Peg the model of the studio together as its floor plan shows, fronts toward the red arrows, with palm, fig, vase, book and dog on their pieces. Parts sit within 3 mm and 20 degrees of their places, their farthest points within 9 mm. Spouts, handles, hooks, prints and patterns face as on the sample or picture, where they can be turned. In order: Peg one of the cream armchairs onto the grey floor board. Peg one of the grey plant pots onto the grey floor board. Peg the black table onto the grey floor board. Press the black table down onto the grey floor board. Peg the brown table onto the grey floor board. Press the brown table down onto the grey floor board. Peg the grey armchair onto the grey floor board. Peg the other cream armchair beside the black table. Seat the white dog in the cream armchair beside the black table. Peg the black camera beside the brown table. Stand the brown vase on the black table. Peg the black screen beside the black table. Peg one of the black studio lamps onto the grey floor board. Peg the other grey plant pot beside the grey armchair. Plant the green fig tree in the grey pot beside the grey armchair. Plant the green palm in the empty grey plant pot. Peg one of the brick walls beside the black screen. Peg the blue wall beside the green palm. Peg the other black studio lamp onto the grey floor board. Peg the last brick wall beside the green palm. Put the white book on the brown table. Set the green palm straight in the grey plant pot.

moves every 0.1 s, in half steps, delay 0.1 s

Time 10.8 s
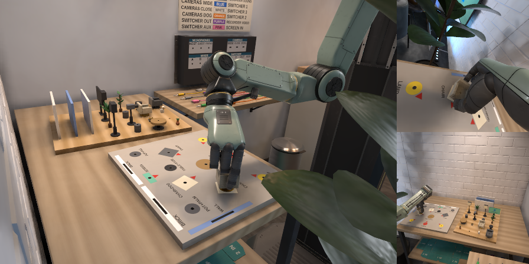C523 R523582388501600498509498400035t519519649i519592650m508554577r487550569e593539449

R500426500i500504500m500498509r500497508
R499424497502500501500m500500507r500499506
R499428497503500502500m500501505r500500505
R499444497r500501503
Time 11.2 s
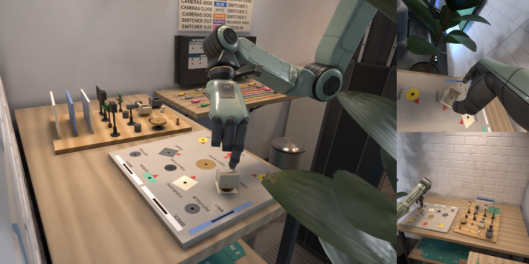C523 R523566387500600499509499400039t519516648i519596650m508552588r487548578e590538447

R499464497503500499500m500500502
R498482499
hold
hold
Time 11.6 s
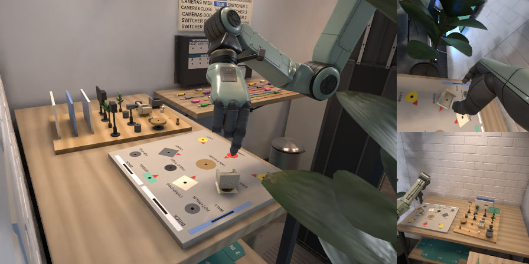C523 R523561387500600500509500400040t519516648i519596650m508552590r487548579e588537446

hold
B499500500
B492500500
B480500500
B466500500
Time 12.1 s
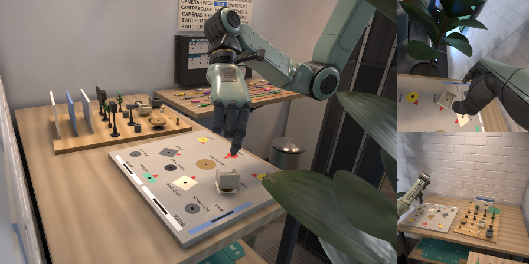C523 R524561388500600500509500400040t519516648i519596650m508552590r487548579e591537448

B456500500
B451500500
R503498502 B451500500
B456500501
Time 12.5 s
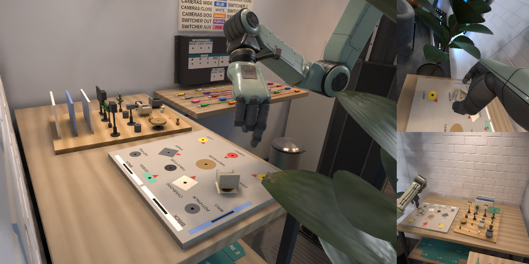C523 R540560401500600500509500400039t519516648i519596650m508552590r487548579e607537461

B465500501
B478500500
B491500499
B499500496
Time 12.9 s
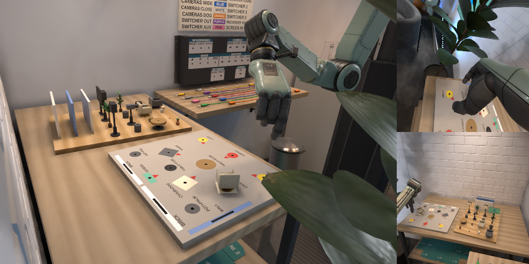C523 R550560410500600500509500400039t519516648i519596650m508552590r487548579e615537468

B501500490
B501500482
B500500474
B500500468
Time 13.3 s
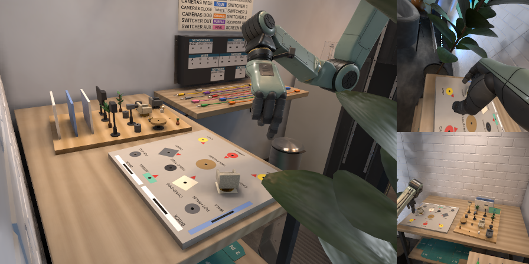C523 R546561413500600500506500400039t519516648i519596650m508552590r487548579e614537470

R501500503 B500500462
R497502501 B500500457
B500500452
B500500447
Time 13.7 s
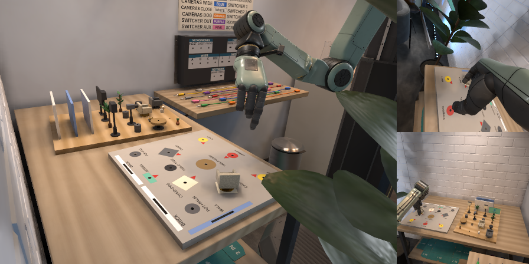C523 R538561428500600500494500400039t519516648i519596650m508552590r487548579e611537477

R501498503 B500500442
B500500439
B500500437
B500500435
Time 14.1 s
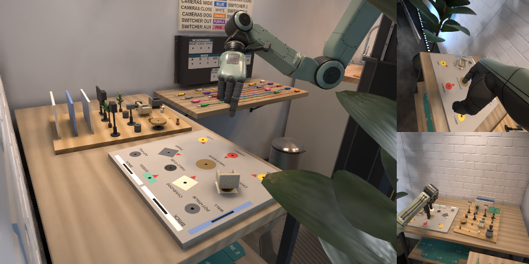C523 R528561452500600500476500403039t519516648i519596650m508552590r487548579e609537487

B500500433
B500500432
B500500432
B500500433
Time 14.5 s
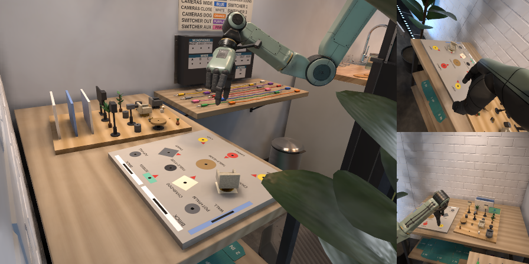C523 R522561480500600500456500410039t519516648i519596650m508552590r487548579e609537498

B500500435
B500500438
B500500440
B500500444
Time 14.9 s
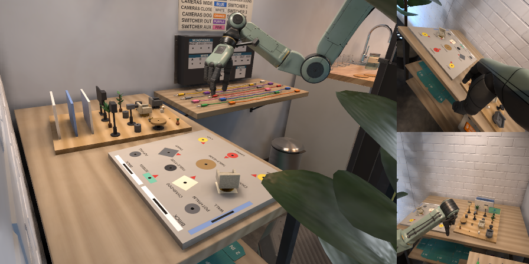C523 R523561508500600500440500420039t519516648i519596650m508552590r487548579e611537508

B500500448
B500500453
B500500459
B500500465
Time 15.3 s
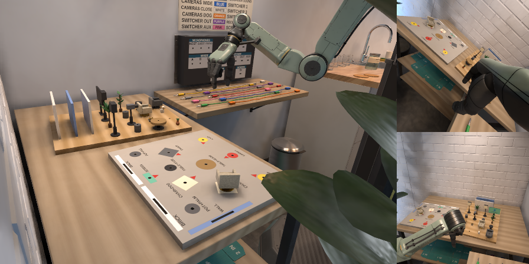C523 R527561529500600500428500431039t519516648i519596650m508552590r487548579e613537515

R499500497 B500500471
B500500478
B500500485
R499500497 B500500491
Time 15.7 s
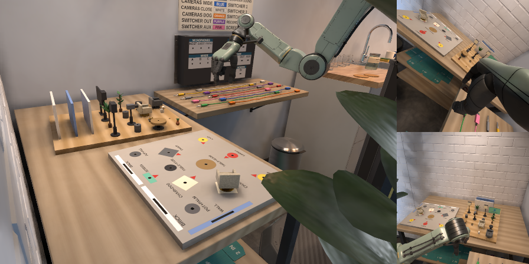C523 R530561540500600500423500437039t519516648i519596650m508552590r487548579e615537519

B502500497
B509500500
B520500501
B531500500
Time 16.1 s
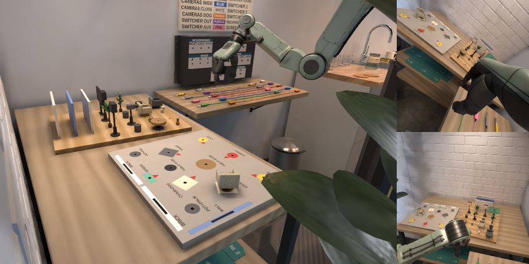C523 R529560542500600500422500437039t519516648i519596650m508552590r487548579e612537520

B540500500
B547500500
B553500500
B557500500
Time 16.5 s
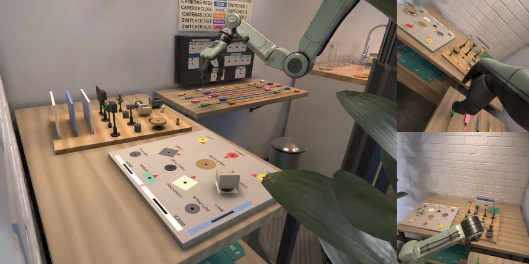C523 R510561547500600500422500437039t519516648i519596650m508552590r487548579e592537526

B558500500
B556500500
B553500500
B548500500
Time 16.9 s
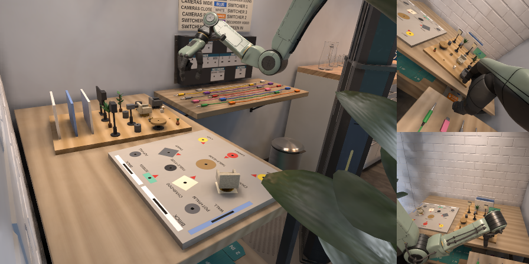C523 R486561555500600500422500437039t519516648i519596650m508552590r487548579e569537533

B540500500
B531500500
B521500500
B511500500
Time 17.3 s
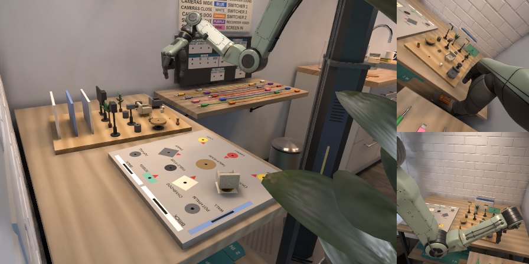C523 R470561560501600500422500437039t519516648i519596650m508552590r487548579e555537538

hold
hold
hold
hold
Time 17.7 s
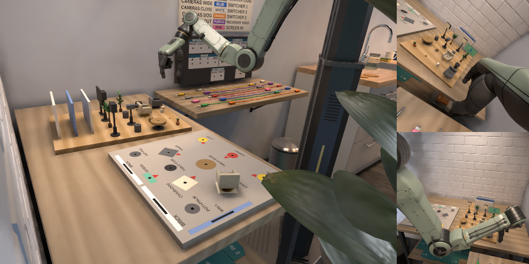C523 R470561560500600500422500437039t519516648i519596650m508552590r487548579e554537538

hold
R497496486500502500500
R494492468500504500500t500502500i500498500
R491496443500508500500t500505500i500495500
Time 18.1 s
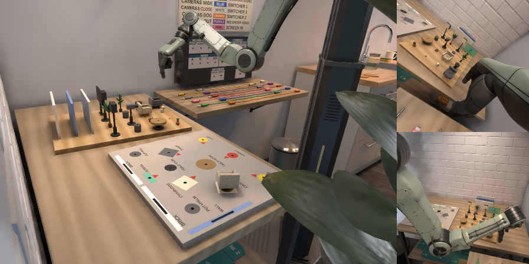C523 R469560558500600500421500438039t519516648i519596650m508552590r487548579e555537536

R486502421499512502500t500507500i500493500
R482506407499514502500t500509500i500491500
R479506400499518502500t500504500i500495500
R479508397499520502500t500503500i500495500
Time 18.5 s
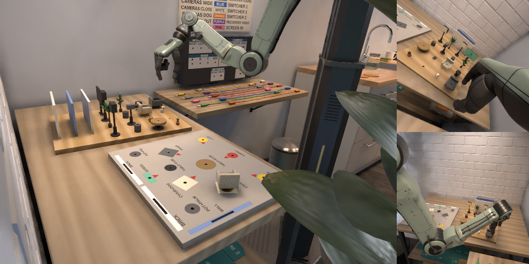C523 R465561541500600500416500446028t519524649i519588650m508552589r487548579e560540528

R480508399499522502500t500502500
R480506399499522502500t500499500i500500501
R482506397498522503500t501504499i501496499m500500499
R482506397498524503500t500501500i500499500m500500501
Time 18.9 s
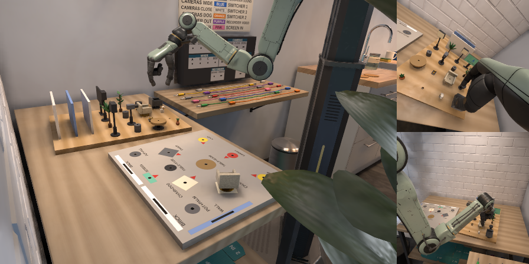C523 R461562518499600500408499461026t519525649i519587650m508552589r487548579e565541521

R480508399499524502500t500502500i500496499m500501500
R479506397499522502500t501507499i501492499m500500498r500500498
R479506397498522503500t500500501i499500500m500501500r500500501
R479506397498522503500t500502500i500499500m500500501r500500501
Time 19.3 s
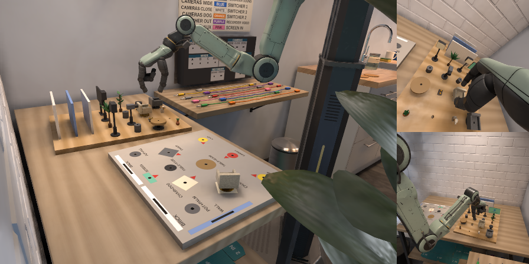C523 R457564495498600500403498478018t520530648i520580649m508552588r487549578e564541515

R480508399499520502500t499497501i499505501
R482514404501518503500
R482524411499516502500
R487544433499512502500
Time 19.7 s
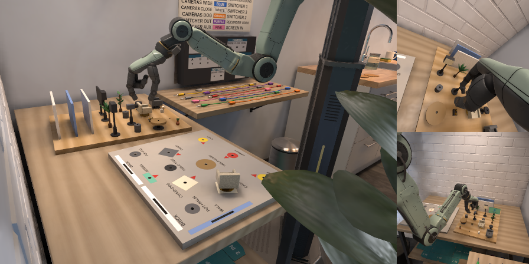C523 R452567474497600500400497493021t520528649i520585650m508553590r487549580e558540508

R493558458499508502500
R498554480
R500542496
R500524500
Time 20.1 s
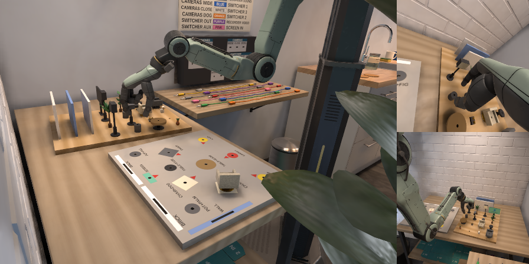C523 R451577465497600500400497498022t519528649i520585650m508553590r487549580e559540507

R500510500
hold
hold
hold
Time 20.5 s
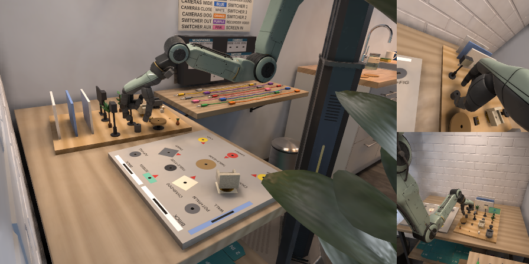C523 R451580465496600500400496498022t519528649i520585650m508553590r487549580e559540507

R501518503500502500500t500503500i500498500
R503536502t500504499i500497499
R502536501t500509498i501492498m500500497r500500498
R500524500t500503500i500497500m499500500r500499500
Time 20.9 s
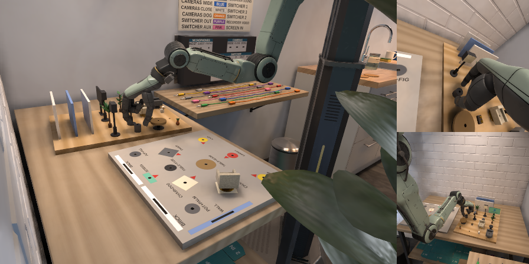C523 R451586466497600500400497499016t520532648i520581649m508553589r487549580e560540508

R500510500t500499500i500501500r500499500
Rt500504500i500496500m500500499r500500499
R500500500t500500501i500499500m500500501r500501500
Rt500503501i500498501
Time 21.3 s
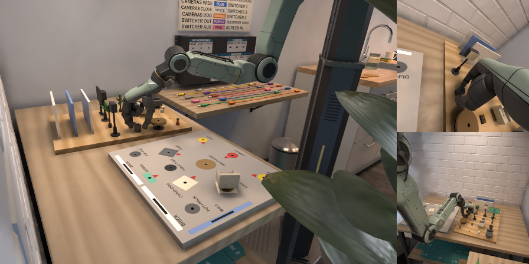C523 R451587466496600500400496499011t520535648i520578649m508552588r487548579e560540508

Rt500503501i500498501r500500501
Rt500505500
Rt500506500i501494500
Rt500503499i500496499
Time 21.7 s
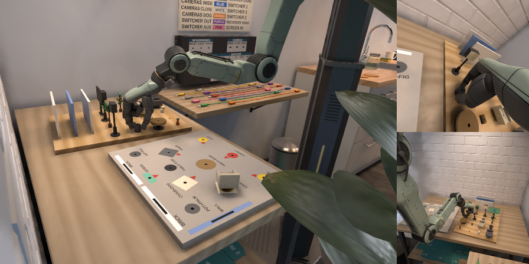C523 R451587466496600500400496499008t520537649i521578651m508552590r487548580e560540508

Rt500508497i501491497m500500498r500500498
Rt501514495i502486495m500500496r500500496
Rt502517495i503485495
R500488500i502486496m500500496r500500496
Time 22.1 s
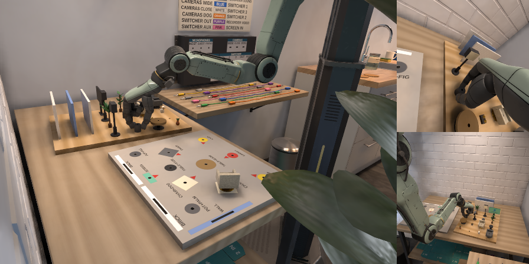C523 R451587466496600500400496499007t519538648i521575650m508553587r487548576e560540508

R500466500t502513496i502488497m500500496r500500497
R503440495t501508498i500493498r500500497
R506418487t501506499i501494499m500500496r500501497
R515416472t501507498i501493498m500500496r500501497
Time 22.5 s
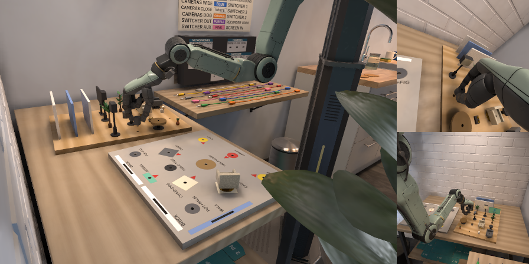C523 R452575464496600500400496499007t519538649i521576650m508553582r487549573e559540507

R526428450500498500500t501509498i501491498r500501497
R537450429t501511497i501489497m500500497r500501497
R544476414501498498500t502512497i502488497m500500497
R548500407501496498500t502514496i502487496m500501497r500501498
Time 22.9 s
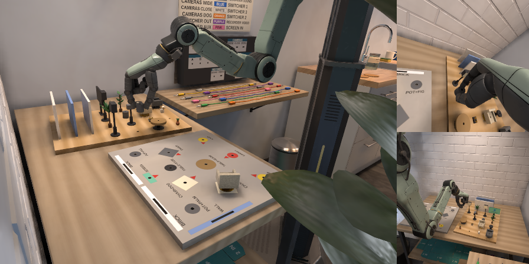C523 R459564450496600500400496498007t519538649i521576650m508553578r487550569e558538501

R549512406t502515496i502485496r500502498
R548516407498496499500
R548518407498496499500
R548518407500496500500
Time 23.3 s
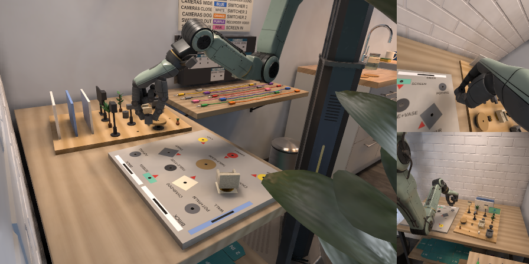C523 R470567429496600500400496495007t520539649i521576650m508554576r487552567e559537494

R549518406500496500500
R549518406498496499500
R548516407
R548516407498496499500
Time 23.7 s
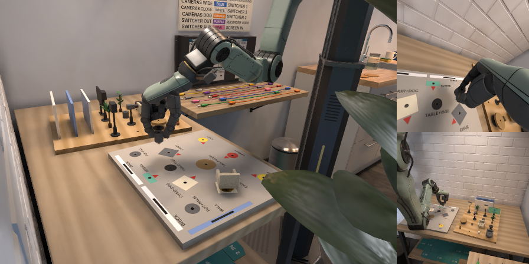C523 R481571409496600500400496493007t520539649i521576650m508554576r487552567e560535485

R548516407
R548516407500496500500
R548516407
R550518408498496499500
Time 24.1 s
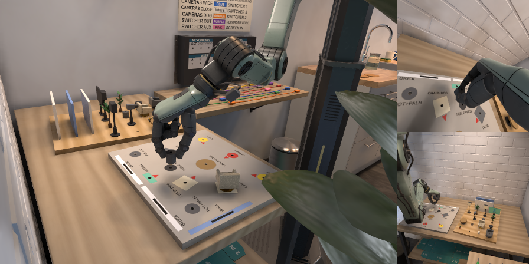C523 R491575388496600500401496490007t520539649i521576650m508554576r487552567e560529472

R550516408
R544514417
R536512431497498501500
R525518452
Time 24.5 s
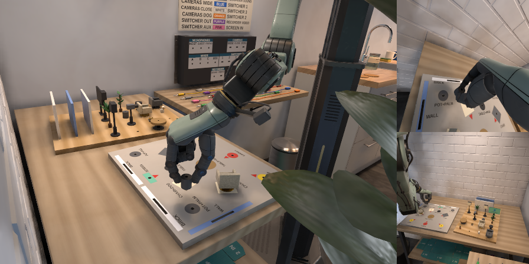C523 R501579370496600500401496489007t520539649i521576650m508554576r487552567e562522459

R513524475
R504522493
R499512502t502513496i502488496
R499504502t501508498i501492498m500501499
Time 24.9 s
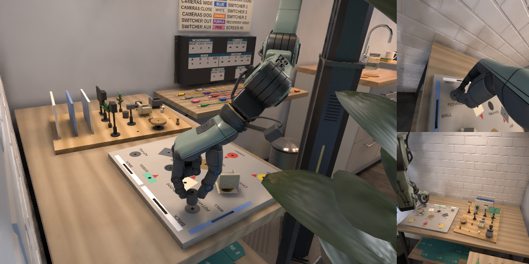C523 R503583367496600499401496489007t520539649i521576650m508554576r487552567e562519456

Rt501506498i501494498
Rm500500501r500499501
hold
hold
R501504503
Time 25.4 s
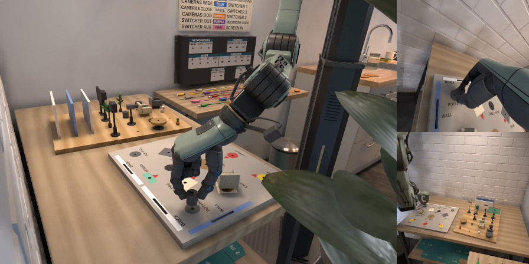C523 R503583367496600499401496488008t520538648i521576650m508554577r487551568e562520457

R502510504498500499500
R502514504496500500500
R502514501
R500512500
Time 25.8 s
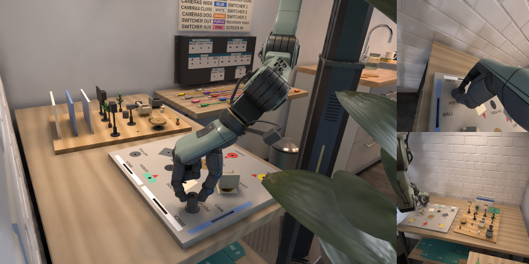C523 R503586367496600497401496489008t520538648i521576650m508554577r487551568e562521458

R500514500
R500514500t501508498i501493498
R500512500t501509498i501491498
R500510500t501511498i501490498m500500499
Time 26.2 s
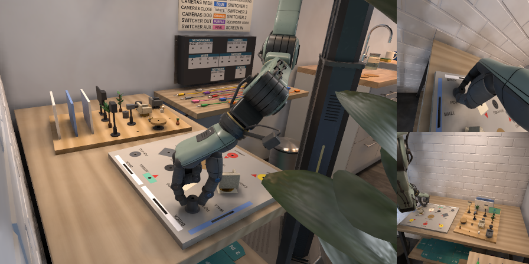C523 R503588367496600497401496489007t520538648i521576650m508554577r487551568e562520457

R499510502t502512497i502488497
R499510502t502514496i502487496
R500512500t502515496i502485496r500501499
R500512500
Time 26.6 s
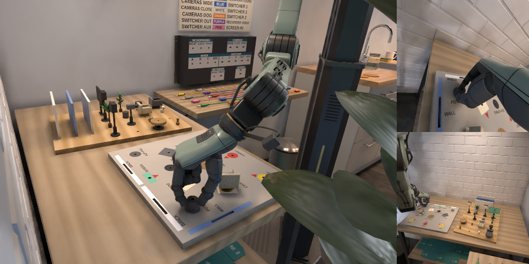C523 R503588367496600497401496489007t519539648i521576650m508554576r487552567e562520457

Rt503515496i502486496
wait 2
R500510500t501508498i501493498
R500508500t499500500i500500501
R500504500t500499500i500501500
R499502502
Rt500499500i500500499
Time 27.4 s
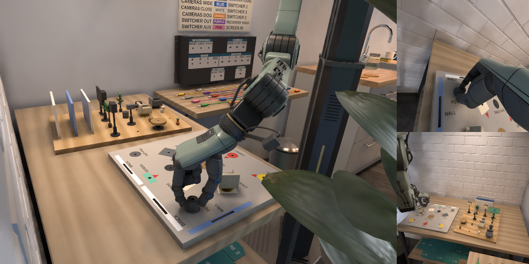C523 R503588367496600497401496489009t519537649i521577651m508554576r487552567e562521458

R500494500t500501500i500499500
R502476501t500498500i499502500
R500458504
R492462521t500494500i499505500m500500502r500499502
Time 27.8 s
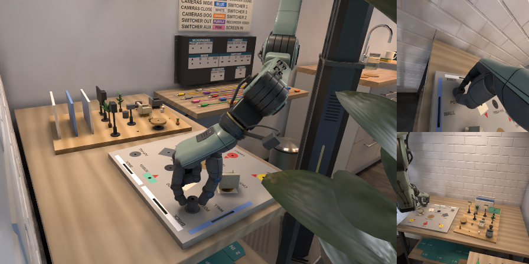C523 R503585367496600497401496489011t519536649i520578650m508554576r487552567e562521459

R484474542501502498500t501498500i500501500r500498506
R472484568501504498500t501496500i500503500m500499508
R466486585502504501500t500494500i499505500m500499505r500499506
R462488596502504501500t500492500i499507500m500499509r500499506
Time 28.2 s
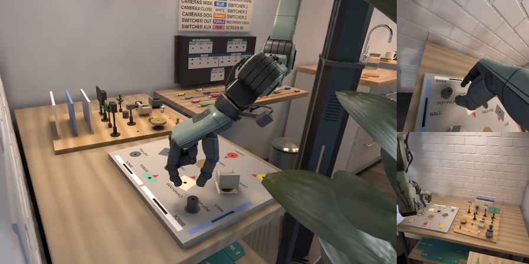C523 R499579378497600497401496490016t520532649i520582650m508553581r487550572e562528469

R461488598500506500500m500500506r500499506
R461490598500506500500m500500506
R459490597503506499500r500499502
R459488597503508499500
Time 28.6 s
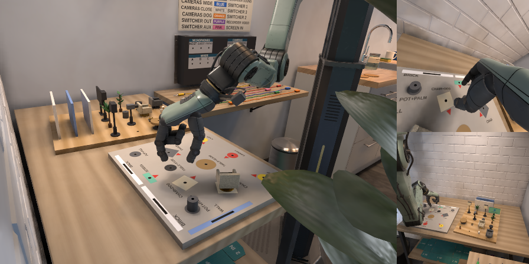C523 R490576400496600497400496494026t519525649i519588650m508552588r487549579e563535484

R461488598502508501500m500500501
R461488598502508501500
R461488598503508499500
R461488598503506499500
